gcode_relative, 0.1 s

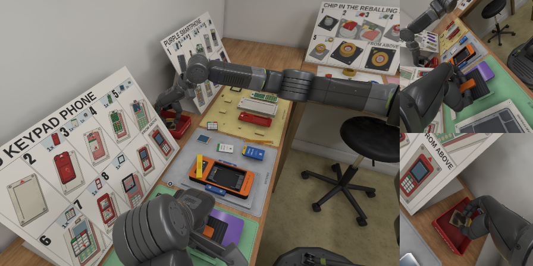R 747 -170 850, 0 -2 -100, 93 37 0, 27, tips 15 27 124, 24 67 125, 6 70 125, -10 42 56, -22 42 51. L 480 171 893, 0 -1 -100, 1 100 -1, 7, tips 17 -31 107, 18 -61 108, 6 -45 65, -10 -43 58, -22 -41 53. Base. Camera 391 369 1358, 30 -68 -67, -92 -40 -1

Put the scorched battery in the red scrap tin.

T1 G91 G1 X-0.1 Y0.3 Z-2.1 A0.0 B0.0 C0.0 S11.6
T2 G91 G1 X0.0 Y0.0 Z0.0 A0.0 B0.0 C0.0 S0.0
